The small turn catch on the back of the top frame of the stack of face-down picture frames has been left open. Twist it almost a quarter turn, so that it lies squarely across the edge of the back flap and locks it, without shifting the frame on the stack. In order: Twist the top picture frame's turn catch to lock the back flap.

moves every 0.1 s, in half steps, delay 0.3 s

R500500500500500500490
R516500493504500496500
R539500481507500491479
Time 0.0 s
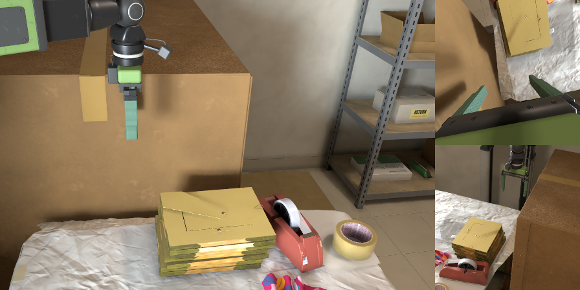C529 R459618474500600500521500402110e440551457

R568498467511500485500
R589496454515500479485
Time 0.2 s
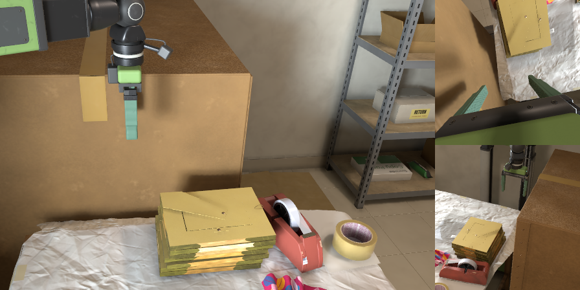C529 R459618474500600500521500402101e440551457

R600492443514498475500
R604488437514498471485
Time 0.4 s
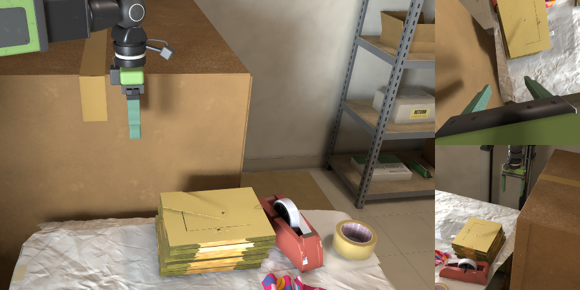C529 R463618472503600502521502402086e441551455

R605484431512500469500
R603482427512500469492
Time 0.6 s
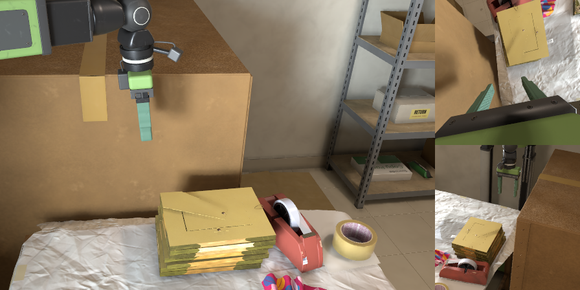C529 R470617468509599507522505402072e444551451

R601478421510500469500
R598476415508500467500
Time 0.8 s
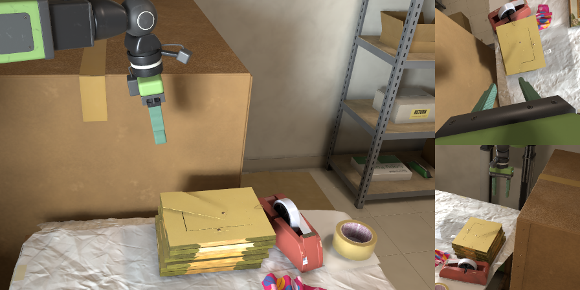C529 R479616463516598511523507403057e447551444

R596472411506502466500
R592468407504502466500
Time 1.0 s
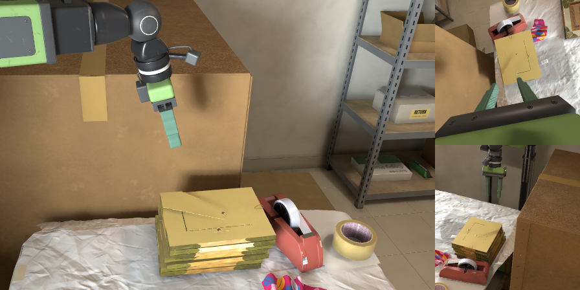C529 R488615457524596514523509403050e449551437

R580468412502502468500
R567472421500502474500
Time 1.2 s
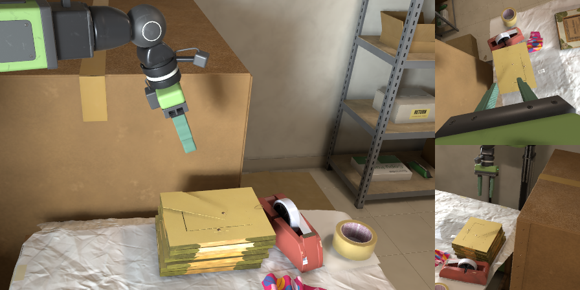C529 R496613450533593517524509403050e451551430

R544480445499502480500
R524488470
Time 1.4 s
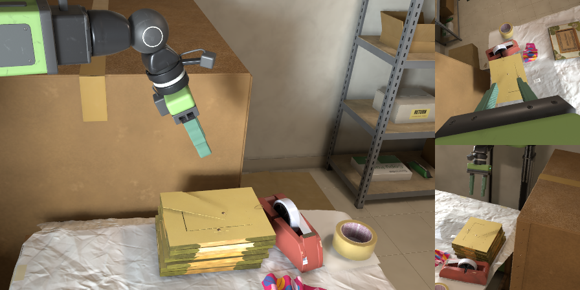C529 R504610443541589518525508403050e453551423

R509494487
R502498498500500498500
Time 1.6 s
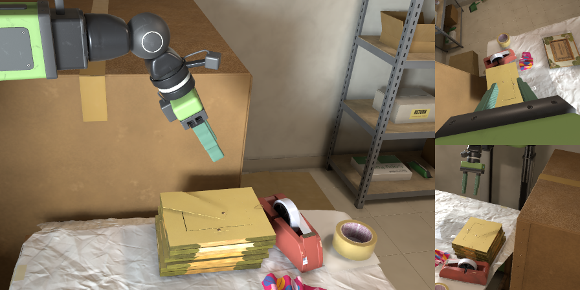C529 R508609438547587518525507403050e453551417

hold
R500500500
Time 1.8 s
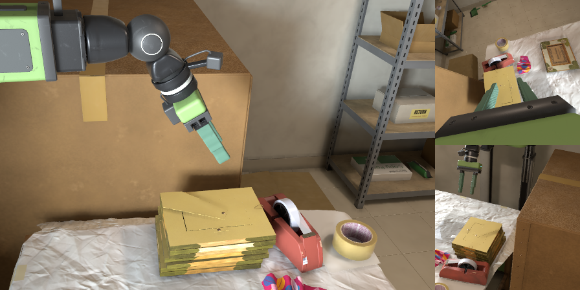C529 R511607434550585518525505403050e454551414

hold
R500508500e500508500
R500520500e500520500
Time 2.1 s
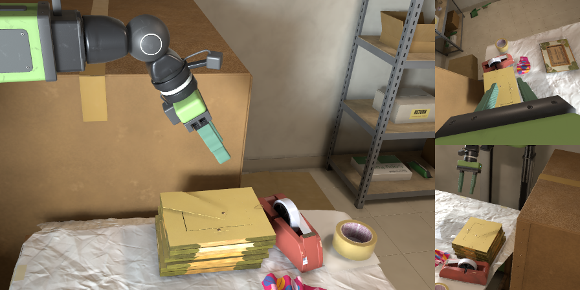C529 R511607434551584518525505403050e453551414

R500536500e500536500
R500552500e504548502
R500566500e508554503
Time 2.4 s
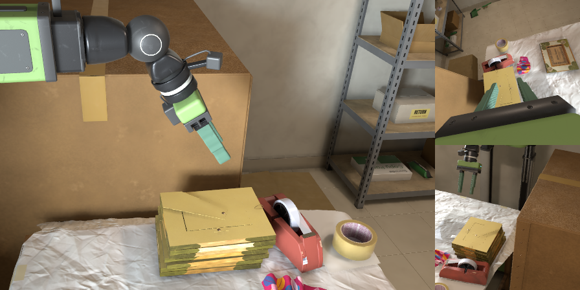C529 R511608434551584518525505403050e453551414

R500572500e510558503
R502572500e508558503
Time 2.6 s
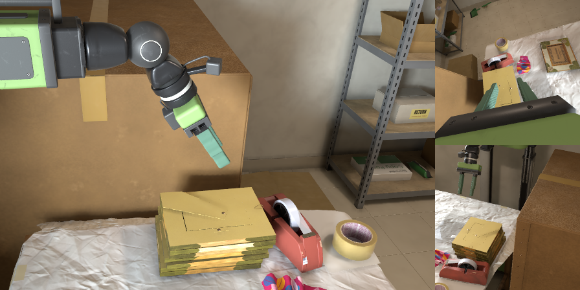C529 R511611434551584518525505403050e453553414

R500568500e504558502
R500566500e502558502
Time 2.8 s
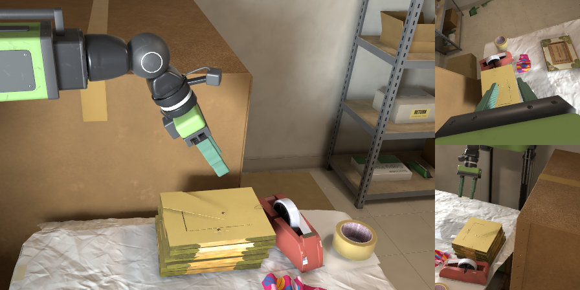C529 R511616434550585517525505403050e454558414

R500568500e502558502
R500564500e500558500
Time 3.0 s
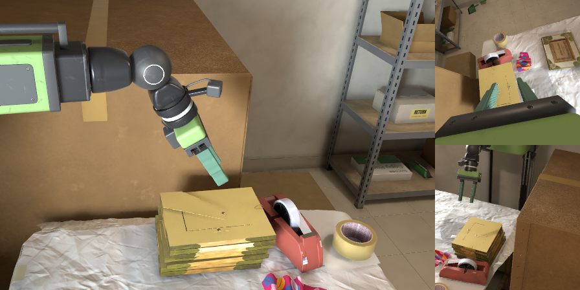C529 R511621434549585517525505403050e454563414

R500566500e502558500
R500566500e500558500
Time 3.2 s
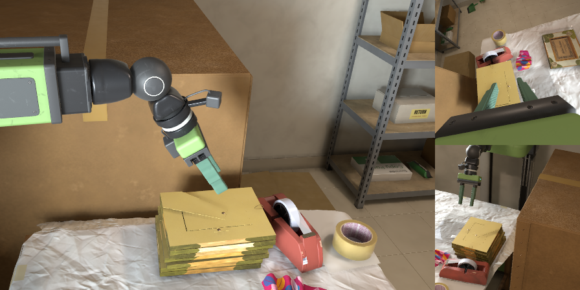C529 R511626434549585517525505403050e454568414

R500566500e502558502
R500562500e500558500
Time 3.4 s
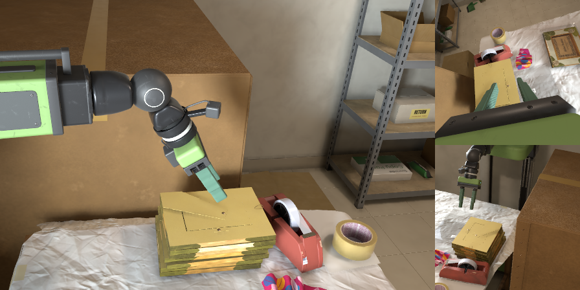C529 R511630434549585517525505403050e454573414

R500552500e492558499
R500538500e494542498
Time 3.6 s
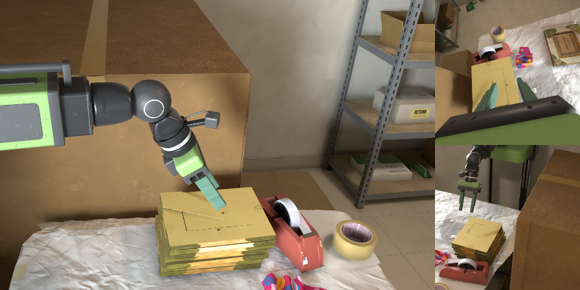C529 R511636434549585517525505403050e454578414

hold
hold
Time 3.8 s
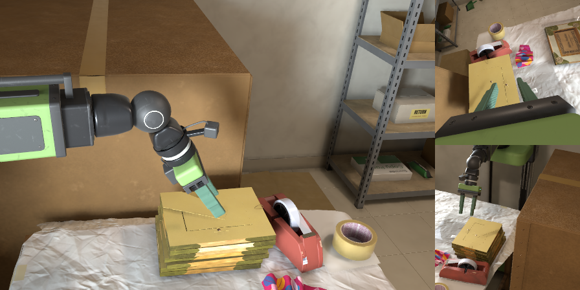C529 R511641434550585517525505403050e454583414

hold
hold
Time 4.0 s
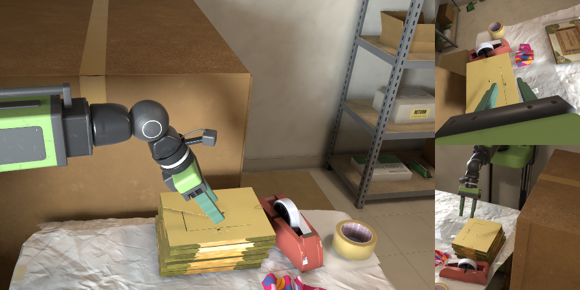C529 R511644434551584518525505403050e454587414

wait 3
R500512502497500510500
R500526502494500522500
R500538502490500535500
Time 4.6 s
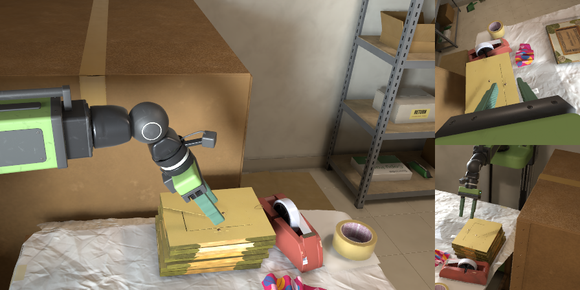C529 R511645434551584518525505403050e453588414

R500540502489500541500
R500538500487498545500
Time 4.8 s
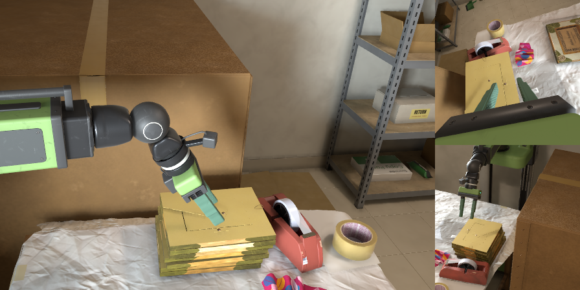C529 R511645434550585517525505403050e454588414

R500532500487498545500
R500526500485498547500
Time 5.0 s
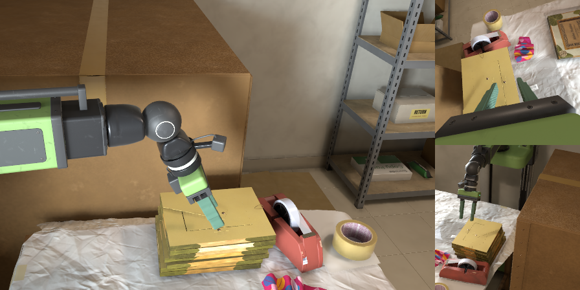C529 R511649434540591514524505403050e459588416

R498518502487500545500
R498510502487500541500
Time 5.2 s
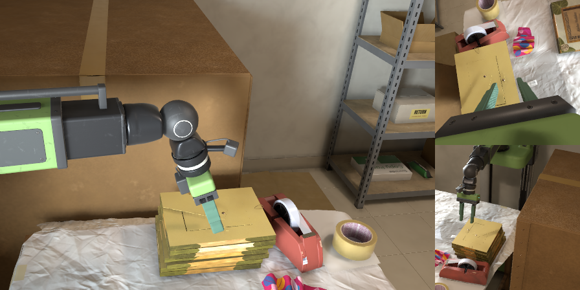C529 R511652434528595511524504403050e466588418

R498504502490500533500
R500500500493500521500
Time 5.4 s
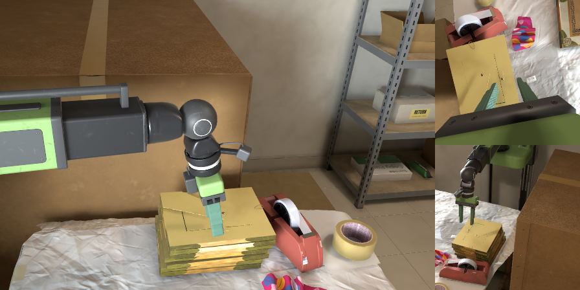C529 R511654434515599507524503403050e475588421

hold
hold
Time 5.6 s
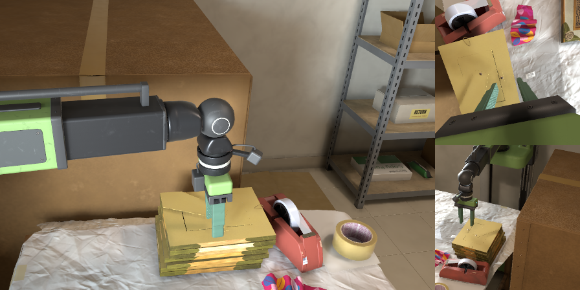C529 R511655434506600504523503403050e483588423

hold
hold
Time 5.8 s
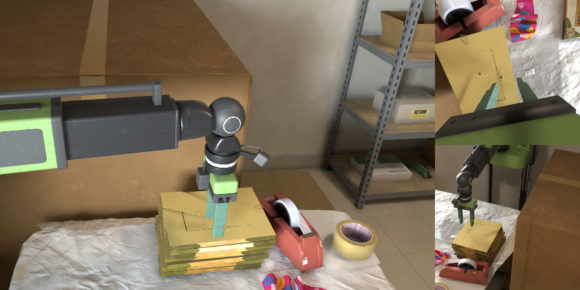C529 R511655435498600502523502403050e488588425

hold
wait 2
R500504500
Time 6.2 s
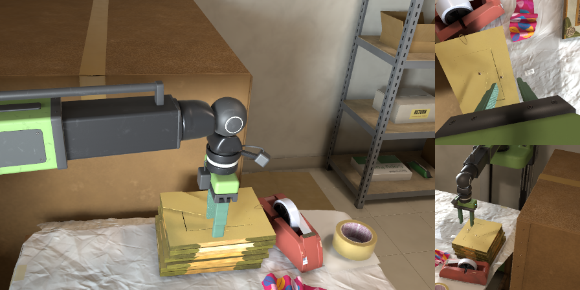C529 R511655434497600501523502403050e489588426

R500516500e502516500
R500532500e502532500
R500540500e502540500
R500536500e502536500
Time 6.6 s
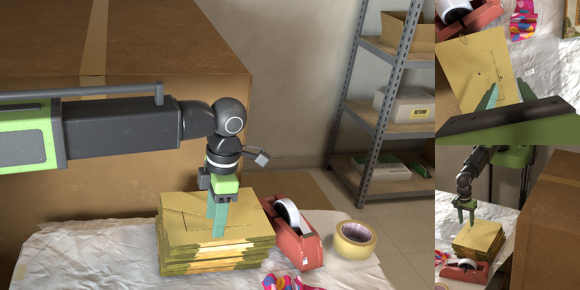C529 R511655434497600501523502403050e489588425

hold
hold
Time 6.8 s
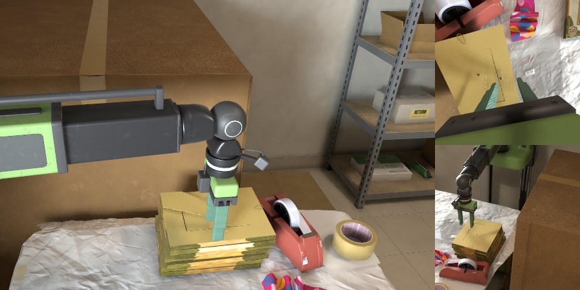C529 R511658434497600501523502403050e489590425

hold
hold
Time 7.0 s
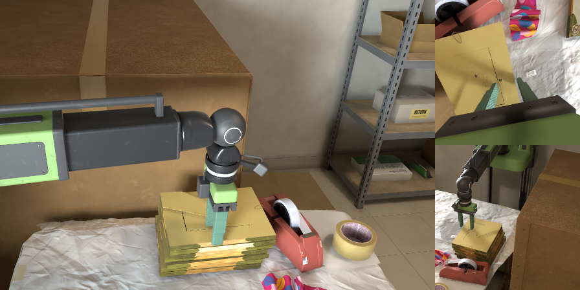C529 R511661434497600501523502403050e489594425

R500500500504500502500
R500500500508500503500
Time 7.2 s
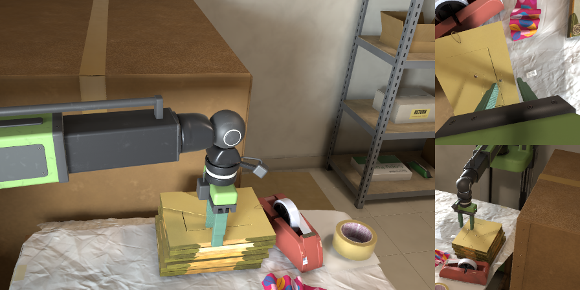C529 R511662434498600502523502403050e489595425

hold
hold
hold
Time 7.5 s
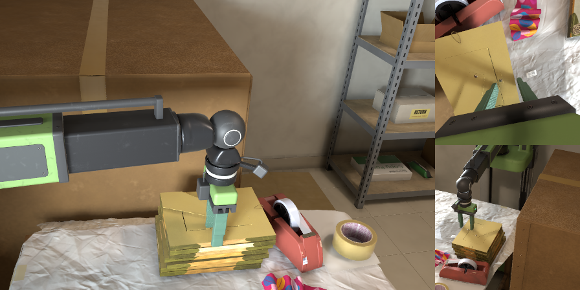C529 R511662434497600502523503403050e489595425

hold
R500500500500500500482
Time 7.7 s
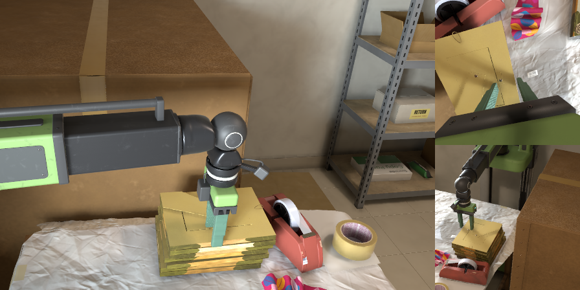C529 R511662434496600505523506403050e489595424

hold
hold
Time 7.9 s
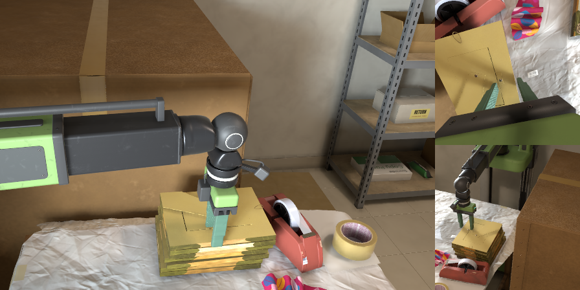C529 R511662434496600505523506403050e490595423

hold
hold
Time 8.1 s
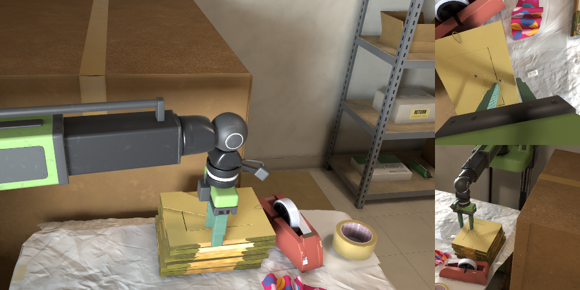C529 R511661434496600505523506403041e490595423

hold
hold
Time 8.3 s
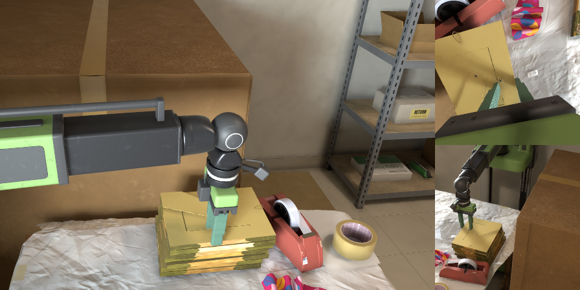C529 R511662434496600505523506403041e490595423

R500500500500500500510
R500500500500500500507
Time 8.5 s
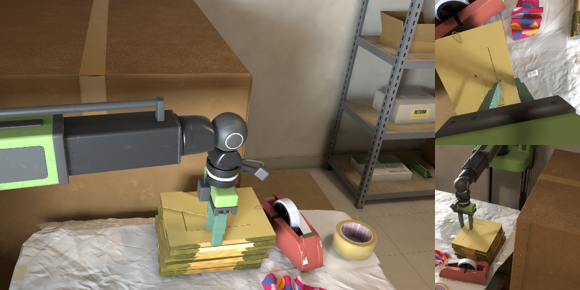C529 R511662434496600505523506403041e490595423

hold
hold
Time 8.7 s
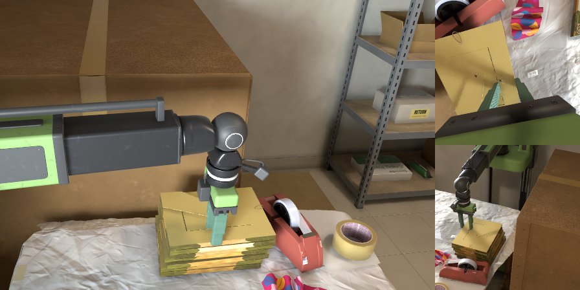C529 R511662434496600505523506403041e490595423

R508500501502500498506
R520500503504500496500
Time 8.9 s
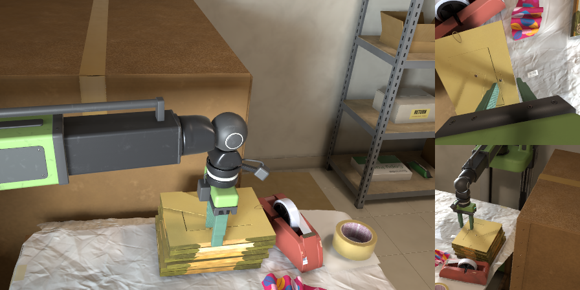C529 R511662434496600505523506403048e490595423

R532500502506500496507
R542500499506500494500
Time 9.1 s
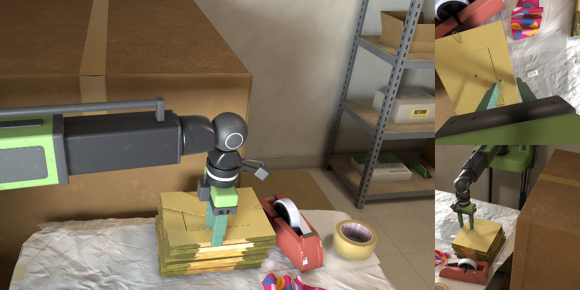C529 R511662434496600505523506403048e489595423

R544500499
R538500499
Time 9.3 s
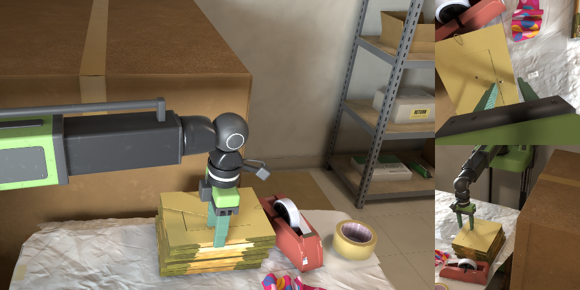C529 R512661435497600506523507403060e490595423

R528500500
hold
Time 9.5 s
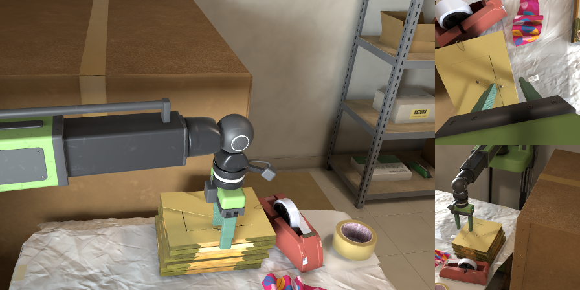C529 R516661435499600508523508403060e492595422

hold
hold
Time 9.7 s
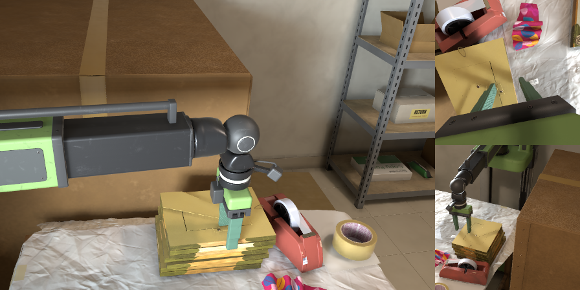C529 R519661435500600508523508403060e495595422

hold
R500502500
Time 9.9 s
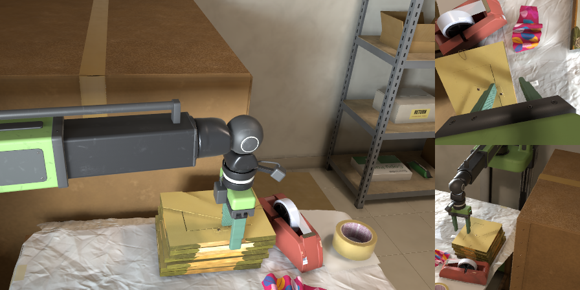C529 R520661435500600508523508403060e497595422

R500504500
R500506500
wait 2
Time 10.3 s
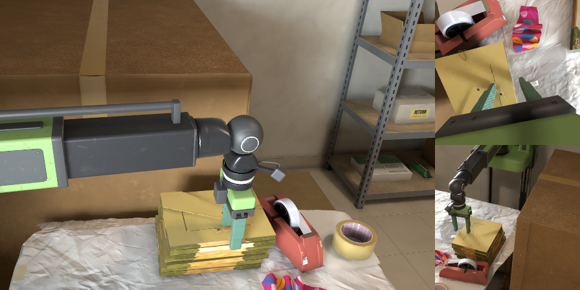C529 R520662435500600508523508403060e497595422

hold
R498502502
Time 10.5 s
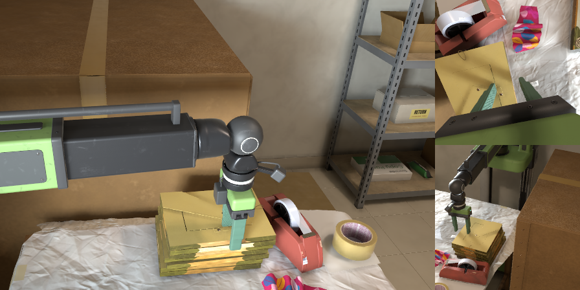C529 R520662435500600509523509403060e497595422

R496502504
R493502509
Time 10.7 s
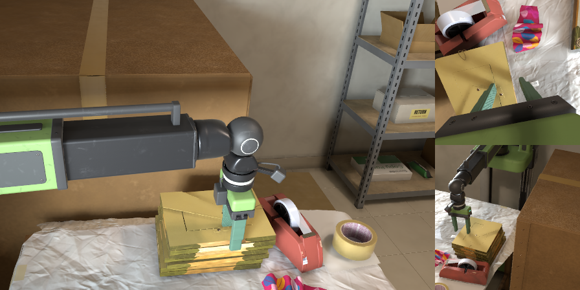C529 R520662435500600509523509403061e497595422

R489502509
R486502507
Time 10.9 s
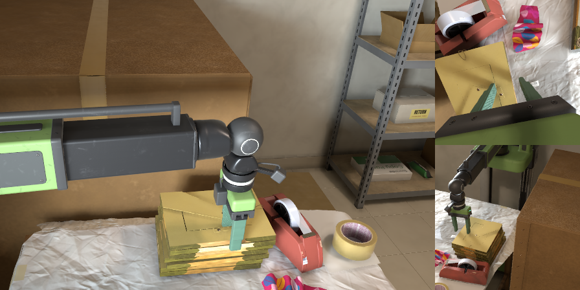C529 R520662435500600510523509403060e497595421

R484502505
R486502503
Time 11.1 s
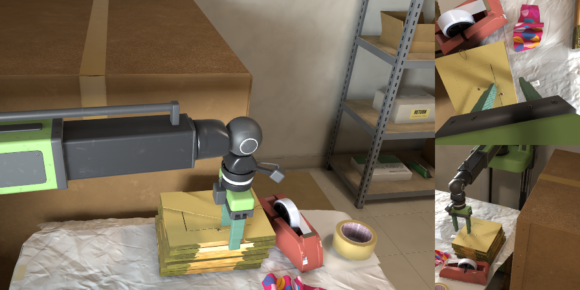C529 R520662435500600510523510403061e496595422

R486502501
R488502499
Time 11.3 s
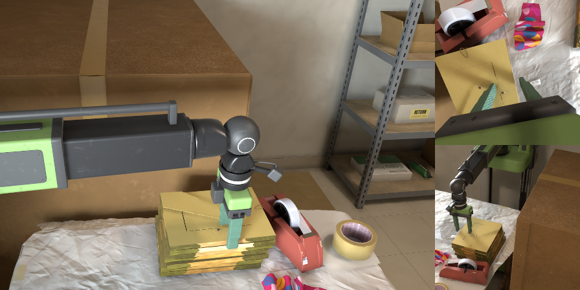C529 R518662436500599510523510403061e495595422

R490502497
R492502497
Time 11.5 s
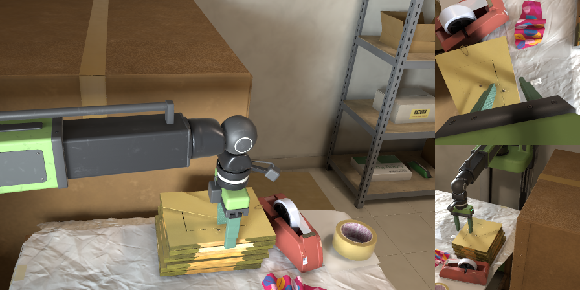C529 R517662436500599510523510403061e494595422

hold
hold
